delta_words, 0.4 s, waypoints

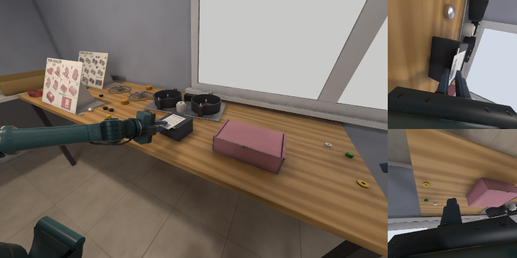R 416 234 209, 0 83 56, -100 0 1, 0. L -125 315 507, 54 38 75, 22 -92 31, 14. Base. Head 21 33. Camera 1197, 0 55 84, 100 0 0

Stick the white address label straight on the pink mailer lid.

R right 0 L left 1 up 5 tipaway 0 close 14 B500500500 E499500
